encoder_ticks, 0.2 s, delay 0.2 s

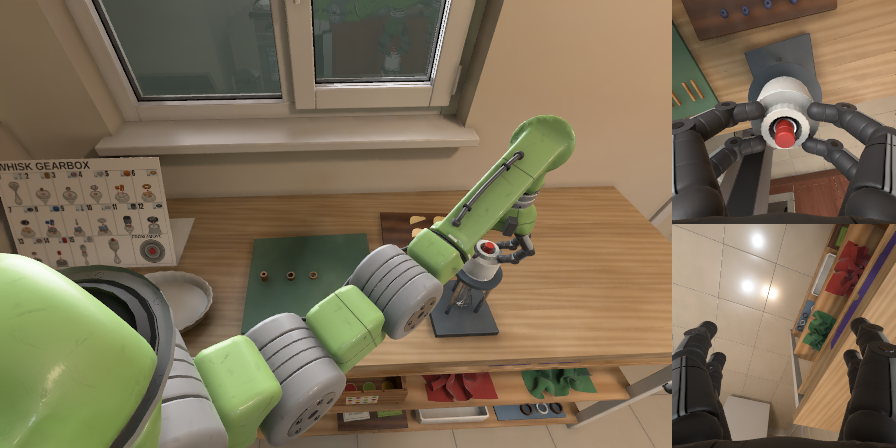R joints 30 -2 88 32 109 161 28, 473 -426 185, 0 0 -100, 64 77 0, 126, tips 18 -74 147, 18 74 147, -18 74 147, -18 -74 147. L joints -24 46 34 38 76 -165 -157, 613 -37 223, 0 0 -100, 24 -97 0, 36, tips 19 27 130, 18 -25 130, -18 -25 130, -18 26 130. Torso joints 727. Base. Head 28 46. Camera 106 36 735, 61 33 -72, 47 -88 0
2392,2023,3051,2407,3283,3880,2368,126,18,-74,147,18,74,147,-18,74,147,-18,-74,147,1779,2575,2430,2485,2911,168,266,36,19,27,130,18,-25,130,-18,-25,130,-18,26,130,727,0,0,2048,2367,2569

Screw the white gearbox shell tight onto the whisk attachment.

2392,2023,3051,2407,3283,3880,2368,126,18,-74,147,18,74,147,-18,74,147,-18,-74,147,1778,2556,2502,2409,2821,261,549,37,19,27,130,18,-26,130,-18,-25,130,-18,26,130,727,0,0,2048,2367,2569
